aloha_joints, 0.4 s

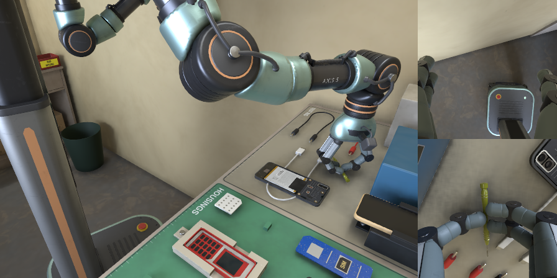R joints 12 33 73 32 -87 -156, 462 -475 7, 0 1 -100, -84 54 1, 0, tips 0 -10 130, 12 6 131, -12 6 131. L joints -4 2 130 1 -103 91, 440 242 161, 37 0 -93, 0 -100 0, 126, tips 0 75 145, 12 -74 147, -12 -74 147. Torso joints 794. Base. Camera -75 -741 398, 47 72 -51, 84 -55 0
[-0.075, 0.028, 2.260, 0.023, -1.802, 1.588, 1.00, 0.000, 0.075, 0.145, 0.012, -0.074, 0.147, -0.012, -0.074, 0.147, 0.205, 0.568, 1.268, 0.561, -1.521, -2.730, 0.00, 0.000, -0.010, 0.130, 0.012, 0.006, 0.131, -0.012, 0.006, 0.131, 0.794, 0.000, 0.000, 0.000]

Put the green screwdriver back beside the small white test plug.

[-0.075, 0.028, 2.260, 0.023, -1.803, 1.588, 1.00, 0.000, 0.075, 0.145, 0.012, -0.074, 0.147, -0.012, -0.074, 0.147, 0.207, 0.560, 1.250, 0.553, -1.506, -2.738, 0.00, 0.000, 0.007, 0.118, 0.012, -0.011, 0.118, -0.012, -0.012, 0.115, 0.794, 0.000, 0.000, 0.000]
